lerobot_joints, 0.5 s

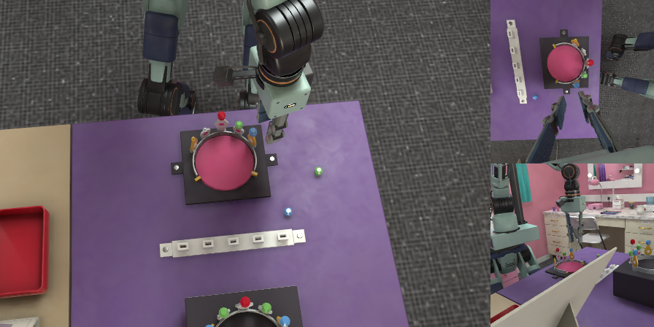R joints 11 25 39 110 -20 52 -78, 448 160 120, 0 0 -100, -90 -44 0, 32. Torso joints 301. Camera 866 126 947, -38 0 -93, -11 99 4
{"j1.pos": 11.0, "j2.pos": 25.3, "j3.pos": 39.2, "j4.pos": 109.5, "j5.pos": -20.0, "j6.pos": 52.3, "j7.pos": -78.3, "grip.pos": 23, "t1.pos": 300.7}

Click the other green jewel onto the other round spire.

{"j1.pos": -3.0, "j2.pos": 40.7, "j3.pos": 37.7, "j4.pos": 97.1, "j5.pos": -29.8, "j6.pos": 52.6, "j7.pos": -79.5, "grip.pos": 23, "t1.pos": 300.8}
